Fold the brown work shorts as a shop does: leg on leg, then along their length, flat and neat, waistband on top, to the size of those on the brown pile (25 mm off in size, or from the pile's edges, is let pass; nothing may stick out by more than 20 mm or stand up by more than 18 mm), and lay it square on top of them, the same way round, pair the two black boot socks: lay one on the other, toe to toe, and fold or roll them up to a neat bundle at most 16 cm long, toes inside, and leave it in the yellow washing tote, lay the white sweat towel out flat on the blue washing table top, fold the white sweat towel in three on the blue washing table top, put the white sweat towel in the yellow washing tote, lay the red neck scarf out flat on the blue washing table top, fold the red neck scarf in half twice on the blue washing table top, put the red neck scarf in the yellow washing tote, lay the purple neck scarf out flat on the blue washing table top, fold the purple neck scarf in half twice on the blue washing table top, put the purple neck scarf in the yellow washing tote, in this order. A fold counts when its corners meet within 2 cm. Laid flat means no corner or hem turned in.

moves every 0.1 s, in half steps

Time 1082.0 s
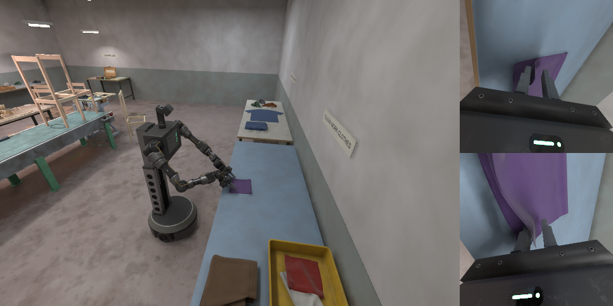C531 R516786583572570499570428499022e408754551 L517787620571569489570428499023e441748694

R488500500 L488498500
R482498501 L482498501
R478498500 L478500501
R476498502 L474498502
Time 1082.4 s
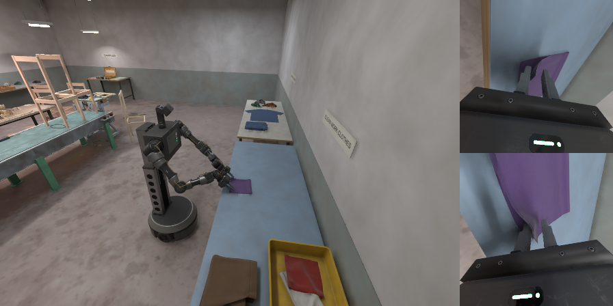C531 R512786583572570499570428499022e406756550 L513786620571569489570428499023e440750696

R474496500 L474496502
R472496500 L472496500
R472494500 L472494500
R474490502 L474490500
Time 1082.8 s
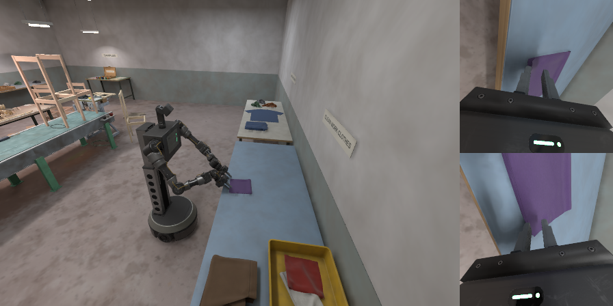C531 R507785583572570499570428499022e402758548 L507785621571569489570428499023e439752698

R478486501e485514504 L478486501
R484478501 L484480501
R488476502 L490474502
R492472501 L494472501
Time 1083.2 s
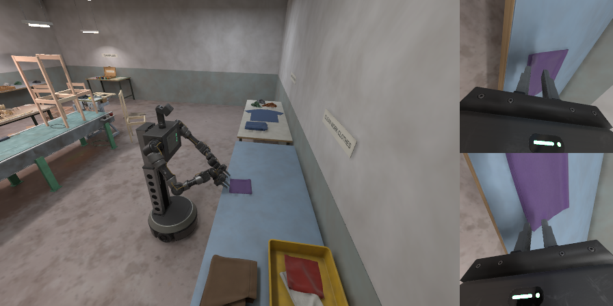C531 R503781583572570499570428499022e400760550 L504781621571569489570428499023e438753699

R496472501 L494472501
R496472501 L496472499
R498472500 L498472500
R498472500 L498472498
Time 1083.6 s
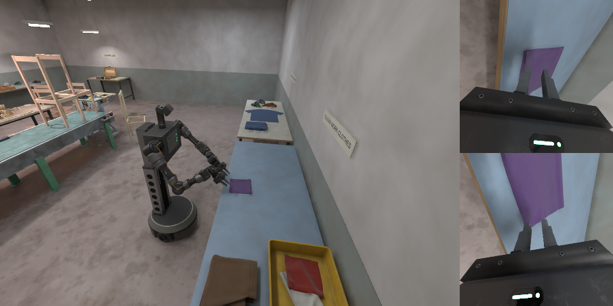C531 R503775583572570499570428499022e401761553 L503775621571569489570428499023e438753698

R500476498500500500497 L498476500500500500497
R500482500 L498482500
R500486502500500500497 L500486500
R500490500 L500490500
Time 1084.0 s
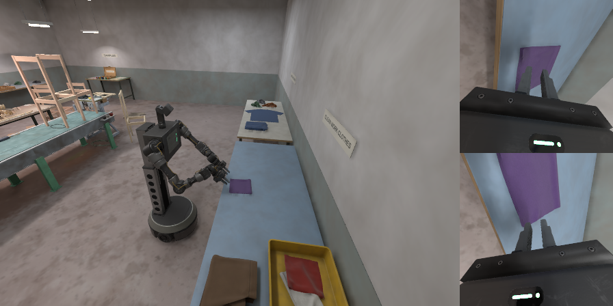C531 R503771583572570499570428499019e403761556 L503771621571569489570428499020e438752698

R500494500 L500492500
hold
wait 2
L502500500
R504500501 L504500499
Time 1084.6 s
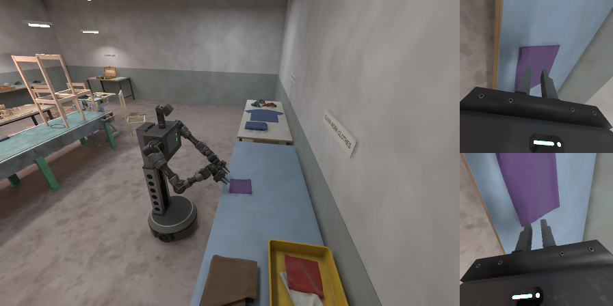C531 R503771583572570499570428499019e404761557 L503771621571569489570428499020e438752697

R508500501 L510500496
R514500500500500500497 L514500496502498500496
R518502501 L519502495
R523504502500502500495 L524504496504498501493
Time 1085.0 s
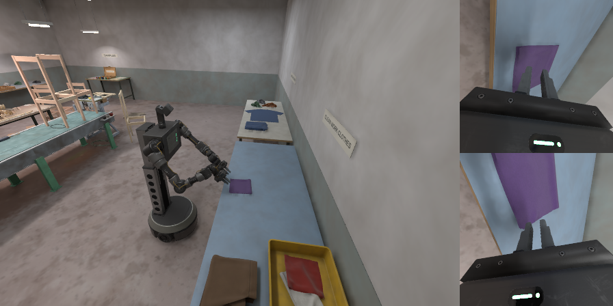C531 R505771583572570499570428499016e405759556 L506771620571569490570428499019e439751696

R526506500 L528508496504498501500
R529510502500502502497 L531510493504496501497
R532512499 L533512493504496501500
R533516501500502502500 L533514493506496501500
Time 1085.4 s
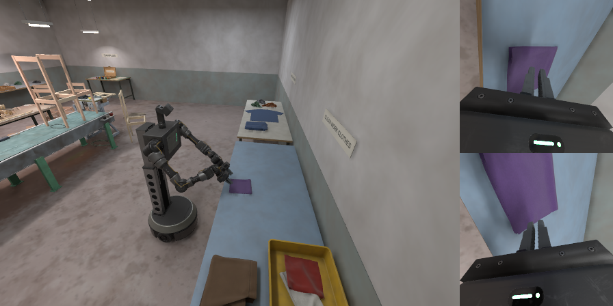C531 R511773584571570498570429498008e409755555 L512773619571570494571429498009e441747691

R530518499 L531518493
R529520502 L529522493504498499500
R526522500 L525524494
R522526500500500500492 L523526494500500500491
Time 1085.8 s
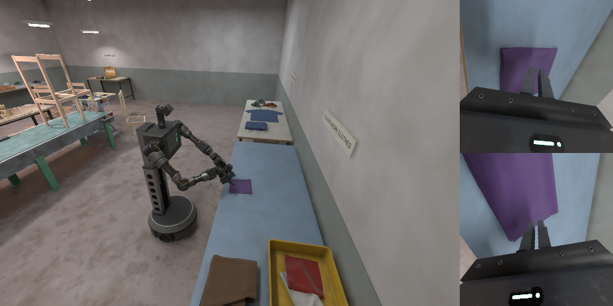C531 R518778584571571498571429497008e412752554 L519778617571571498570429497009e442743686

R518530499 L520530497
R516530499 L518530497
R512528500 L512528496
R510526500 L510524496
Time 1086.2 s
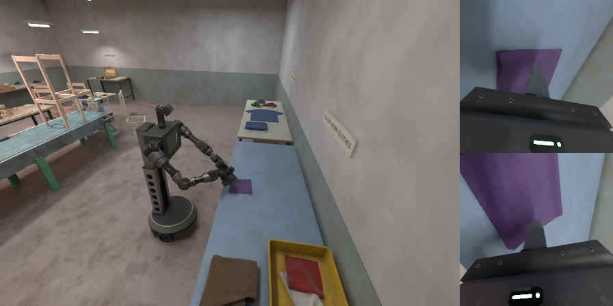C531 R521784583570571498571430497000e413751555 L523784616571571497571429497000e442741683

R508520501 L506520499
R504516499 L506516501
R502510500 L502512500
R502508500 L502506500
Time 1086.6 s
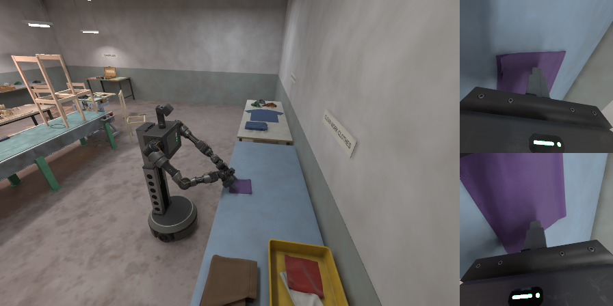C531 R523787583570571498571429497000e414750555 L524787616571571497571429497000e442741682

hold
R500500500 L500500500
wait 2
L498502500
R500502500
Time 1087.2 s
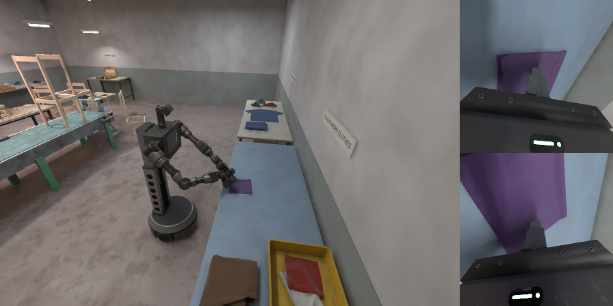C531 R523788583571571498571429497000e414750555 L524788616571571497571429497000e442741682

L500504500
R500502500
R500502500 L500502500
hold
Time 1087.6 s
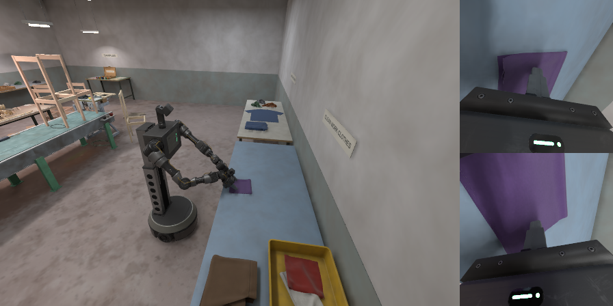C531 R523788583571571498571429497000e414750555 L524789616571571497571429497000e442741682

R498502500 L500502500
R498502502 L500502500
R500502500 L500502500
R500502500
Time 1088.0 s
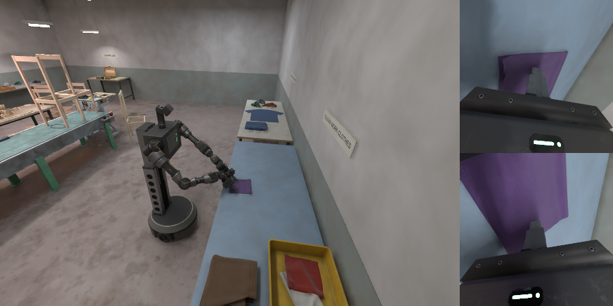C531 R523789583571571498571429497000e414751555 L524789616571571497571429497000e442741681

R500502500 L498502500
L498502500
R500502500 L500502500
R500502500 L500502500
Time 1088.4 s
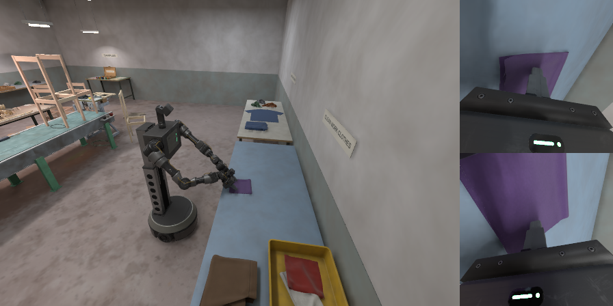C531 R523789583571571498571429497000e414751555 L524790616571571497571429497000e442741681

R500502500 L500502500
R500502500
L500502500
R498502500 L500502500
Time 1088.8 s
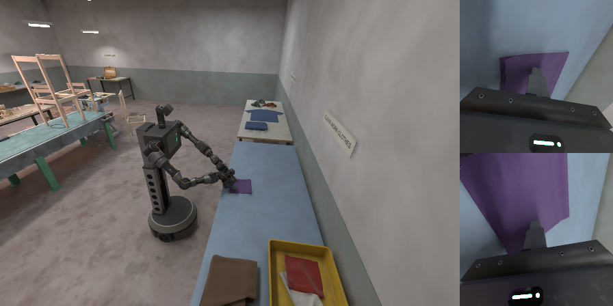C531 R523790583571571498571429497000e414751555 L524790616571571497571429497000e441741681

R498504500 L500502500
L500504502
R500504500
R500500500 L500500500
hold
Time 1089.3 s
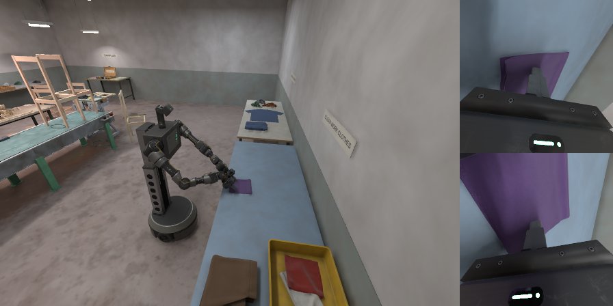C531 R523790583571571498571429497000e413751555 L524790616571570497570429497000e441741681

hold
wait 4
R500502500498500500500
L500502500
hold
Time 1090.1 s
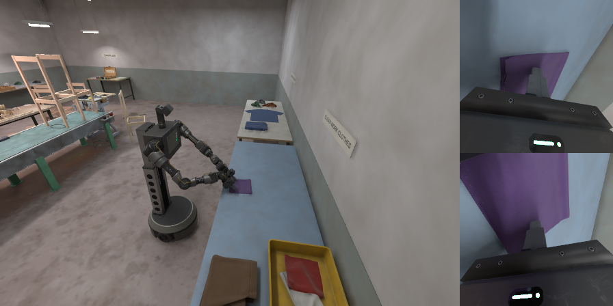C531 R523790583571571497571429498000e414751555 L524790616571571497570429497000e441741681

hold
R500504500
L500504502
R500504500
hold
R500504500500502500500 L502504500
L502504500500502502500
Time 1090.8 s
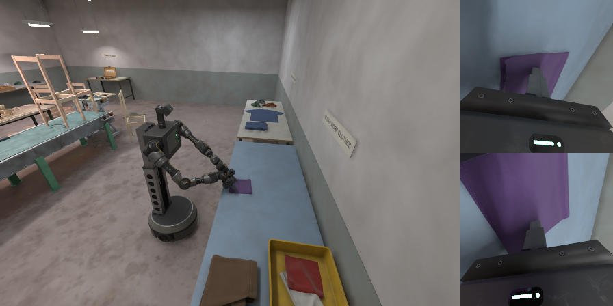C531 R523790583571570497570429497000e413751555 L524790616571570497570429497000e441741681

R500506500500504502500 L504504499500504502500
R500506500500506502500 L508504501500506502500
R500504500500508502500 L510504500500506500500
R500504500500508500500 L510504500500506500500
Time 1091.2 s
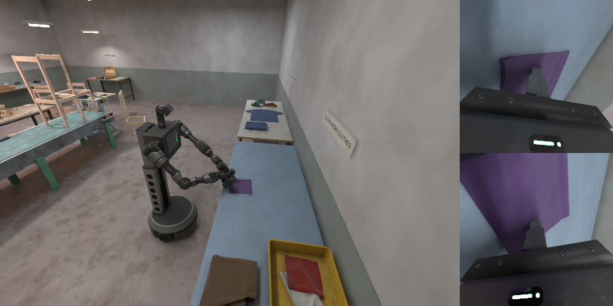C531 R523790583571571494570429494000e414751556 L525790616571571494570429495000e442741682

R500504500500508500500 L510504498500508500500
R498504500500508500500 L510504500500508500500
R498506500500506502500 L508504501500506500500
R500506500500504502500 L508504501500506502500
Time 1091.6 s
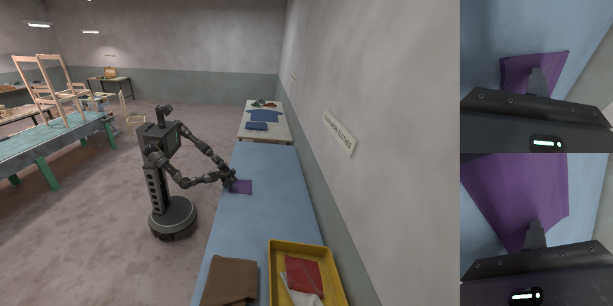C531 R522790583570570490570429491000e414751557 L526790615570571491570429491000e442741683

hold
R500504500500502500500
hold
L504504501
R500506500500500502500
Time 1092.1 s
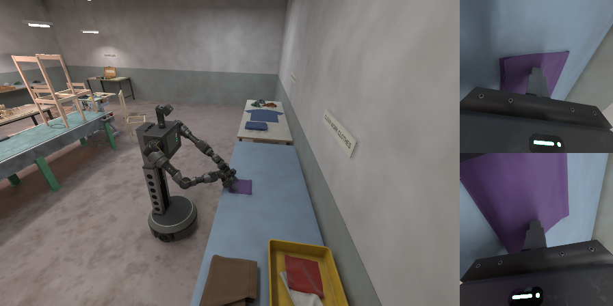C531 R522790583570570489569429490000e414751557 L527790615570571490570430490000e443740683

hold
hold
B496500500
B484500500
R498504500 B468500500
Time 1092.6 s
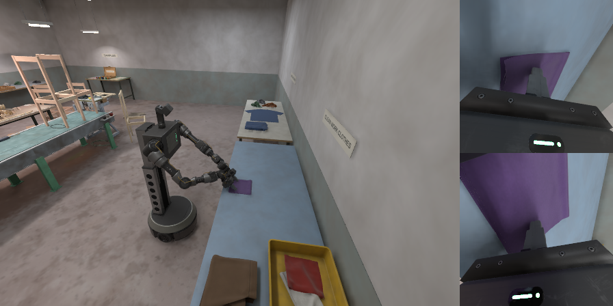C531 R521790583570570489570429490000e411751557 L525790616570571490570429490000e440740683

L492504503502500500500 B456500500
B453500500
B457500500
B471500500
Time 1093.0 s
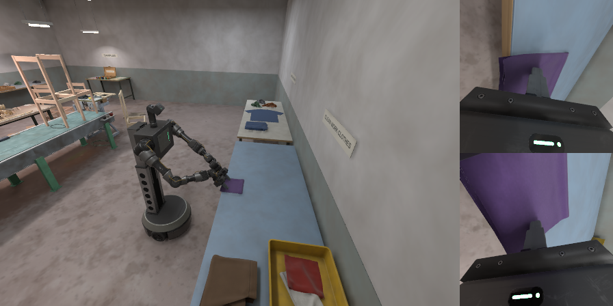C531 R500790587570570489570429490000e393751561 L505790619570570490570429490000e422740686

B486500500
hold
hold
hold
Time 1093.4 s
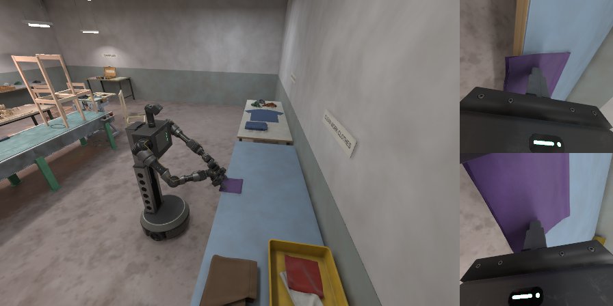C531 R498790587570571489570429490000e389751561 L503790620570571490570429490000e418740687

hold
L500504500
hold
hold
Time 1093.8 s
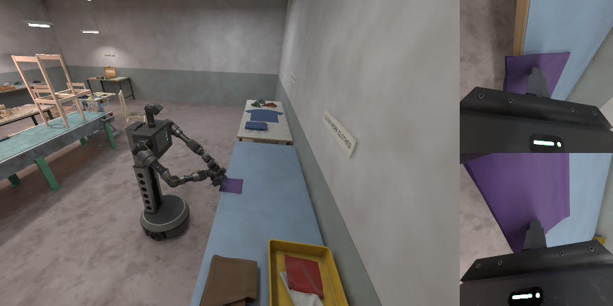C531 R498790587570571489570429490000e389751561 L502790620570571490570429490000e418740687

R500500500 L500500500
hold
R502498500 L502498500
R500494500 L500494500
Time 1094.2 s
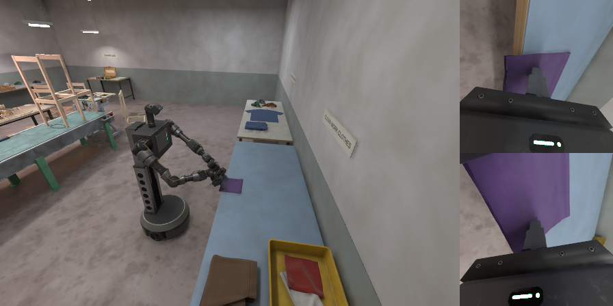C531 R498790587570571489570429490000e389751561 L503790620570571490570429490000e418740687

R500488500500502498500 L500488500500502498500
R498480500500502498510 L498480500500502498510
R492474501499502494509 L494474503499502494509
R486470500500502490516 L490472504498502490516
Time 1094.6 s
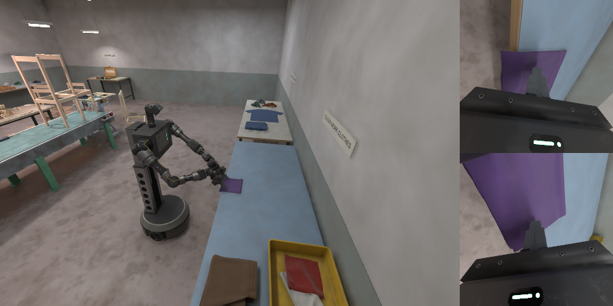C531 R498786587571569489568428490006e389751560 L502786620571569489569428489000e419740689

R474476500500500488500 L478476503498502488500
R464482500498500486516 L466482505498500486516
R458488501497500484500 L459488507497500484500
R456492501497500484508 L457492507497500482508
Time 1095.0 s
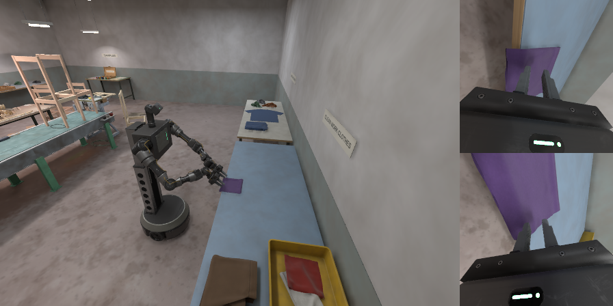C531 R491782587578562488561421490024e383754553 L496782621578562488561422490024e419744697

R456496501497500480500 L457496507497500480500
R458502501497500478507 L459502507497500478507
R460512500496500476500 L460510506497500478500
R462518500496500476508 L462518506497500478508
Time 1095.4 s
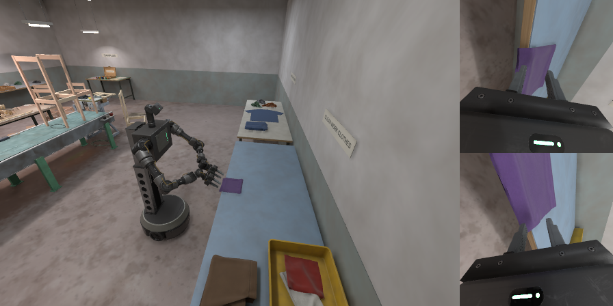C531 R482782588586549486549413492039e378752543 L487782622586549486549413492039e422742704

R467526499496500476500 L471526507496500476500
R476528500496500474504 L477530506496500474504
R488528498496500474500 L486530504496500476500
R498528498496502476500 L496528501497500478500
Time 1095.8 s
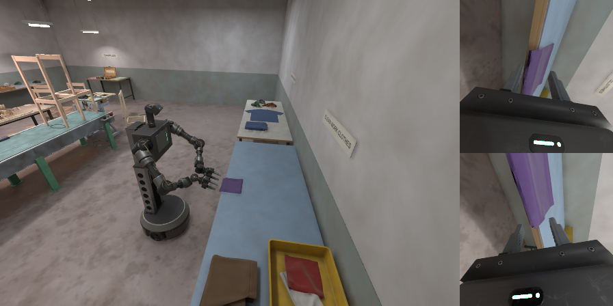C531 R476788588593534486533406495051e377753543 L482788623593533485533406495051e424738700

R502524500497502480500 L502526500499500480500
R502520500497500484503 L504520499499500484503
R502512500498500490500 L502514500498500490500
R502510500499500494500 L500508500499500494500
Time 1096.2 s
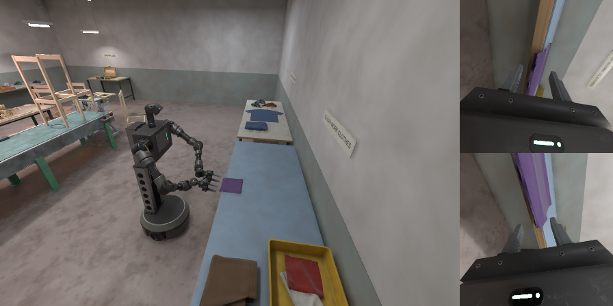C531 R477792587596522485522403496054e376757548 L483792623596522484522402496054e421739694

hold
R500502502500500498500
L500500500
R500500500
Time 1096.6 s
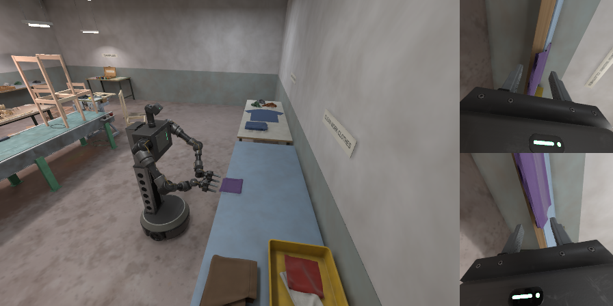C531 R477793588597521485520402497054e376758549 L483793623596521484521402496054e421740693

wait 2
L502500500
R504500499 L504500499500500498500
R506500499500500498500 L506500499499500496500
R510500498499500496500 L508500499499500496500
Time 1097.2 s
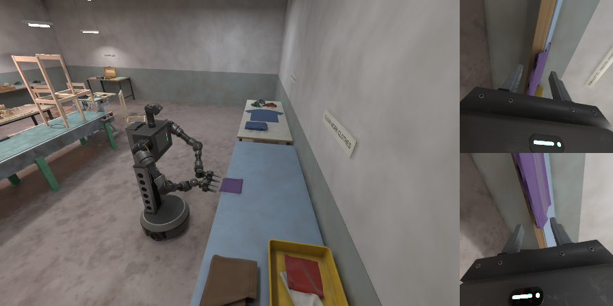C531 R478793587597520485520402497054e376758549 L484793623597520484519402497054e420740692

R512500498499500494500 L510500500499500494500
R514500498499500494497 L512500500499500494497
R516498497499500492500 L516500499499500492500
R518498497499500492500 L518500497499500492500
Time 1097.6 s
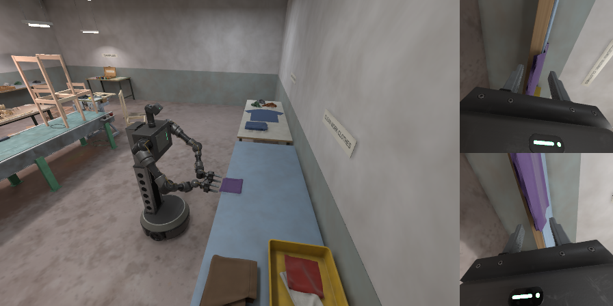C531 R481793587598516484516401498051e377758552 L486793623598515484515401497051e419741690

R518498497499500492500 L518500497499500492500
R518498497499500492500 L518498497499500492500
R518498497499500494500 L518498499
R520498497499500496496 L518498499499500496496
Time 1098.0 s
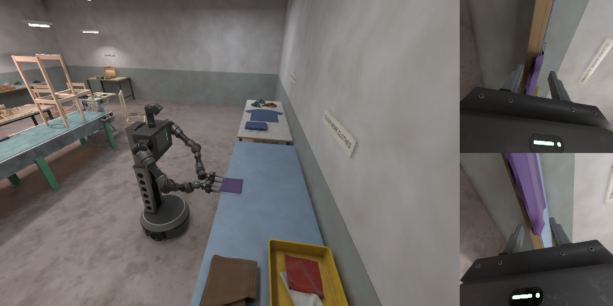C531 R485792586598510484510401498051e378759555 L490793622598510484510401498051e417743688

R520498497499500496500 L518498499499500496500
R516498497499500496492 L516496497499500496492
R512494498 L512492498
R506492499500500498472 L506490499500500498473
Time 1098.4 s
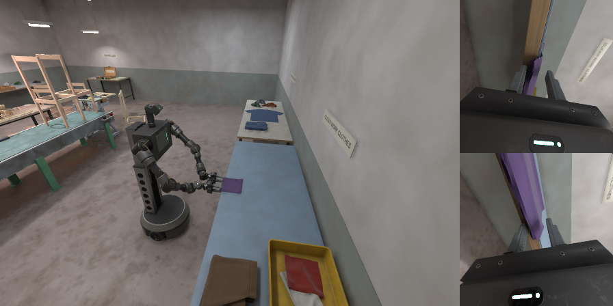C531 R488792586598508485508400499039e380758557 L493792622598508484508400499039e415744686

R502492500
R498498502500500500482 L500500500500500498483
R498502500 L498504500
R498506500500500500497 L498506500500500500497
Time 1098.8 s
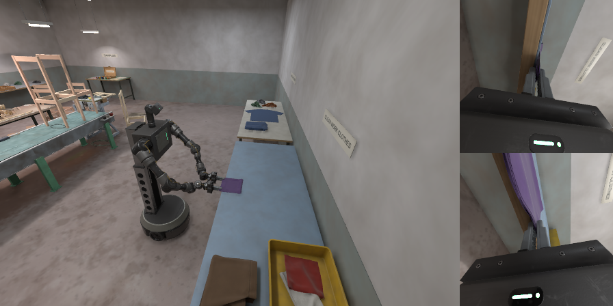C531 R488791586598508484507400499005e380758557 L494792622599507484507400499007e415744686

R500506500 L500504500
R500504500500500500504 L500502500500500500504
hold
L500502500
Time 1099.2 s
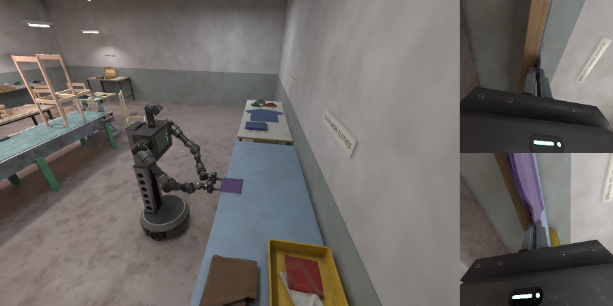C531 R488792586599507484507400499005e380759558 L494792622599507484507400499005e415744685

R500502500500500500495 L500502500500500500495
L500500500
hold
hold
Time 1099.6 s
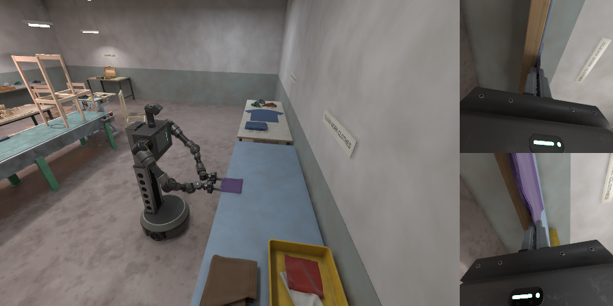C531 R488792586599507484507400499003e380759558 L494792622599506484506400499003e414745685

hold
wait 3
R500500500500500502500 L500498500500500502500
R500496500e507490491 L500494500
R500488500501502506500e508486485 L502488500501500504500
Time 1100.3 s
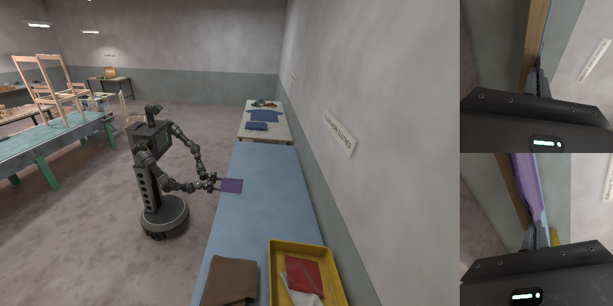C531 R488792586599507484507400499003e380758557 L494792622598507484507400499003e415744686

R502478500501502506500 L502480500499500506500
R502468500501500508500 L502470500500500510500
R502464500502500510500 L502462500502500510500
R504458499502500512500 L506458499502500512500
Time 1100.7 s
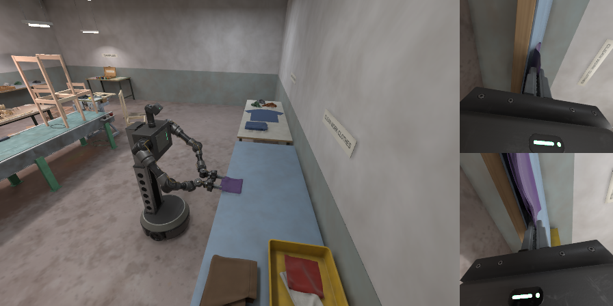C531 R488786585598513484513401498003e381755552 L494786622598513484513401498003e421739690

R506454499502500514500 L508454499502500514500
R510452498502500514500 L510450498502500514500
R512452498503500516500 L510450498503500516500
R512452498503500516500 L512452498503500516500
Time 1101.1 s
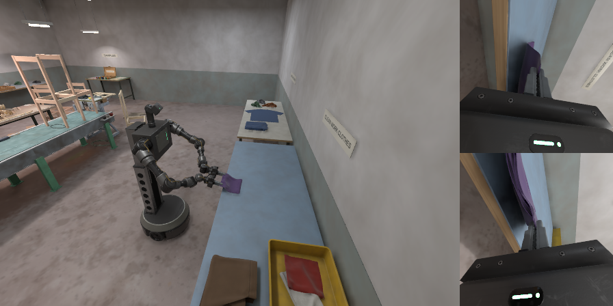C531 R490777585596523484523403496003e383749546 L496777622596523485523403497003e426733697

R514450498503500516500 L516452497503500516500
R514454498503498516500e513470480 L516454497502500514500
R514454498503498516500 L514456500502500514500
R510452498503500516500 L510454498501500516500
